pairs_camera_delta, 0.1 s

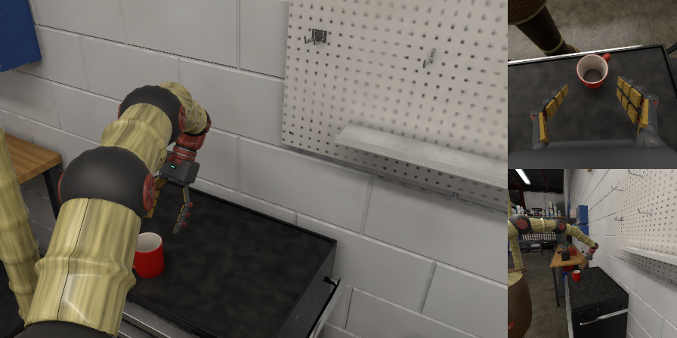R -244 138 1215, -32 94 7, -82 -32 48, 104. Camera 896, 2 -85 -53

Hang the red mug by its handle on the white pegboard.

position x=-3 y=+9 z=+1
